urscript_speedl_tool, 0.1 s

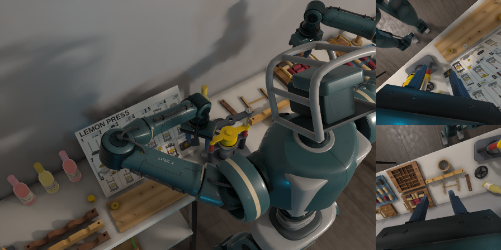R 417 990 1023, 0 100 0, -89 0 -46, 50. L 25 1074 694, 0 100 0, -94 0 35, 56. Base. Camera 1321, -1 81 58, 100 1 0

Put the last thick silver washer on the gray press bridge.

speedl(in_tool([0.000, 0.000, 0.000, 0.00, 0.00, 0.00]), a=5) # right
rq_move(139) # right
speedl(in_tool([0.059, 0.140, 0.190, 0.01, 0.03, -0.58]), a=5) # left
rq_move(126) # left
set_base([0.000, 0.000, 0.00])
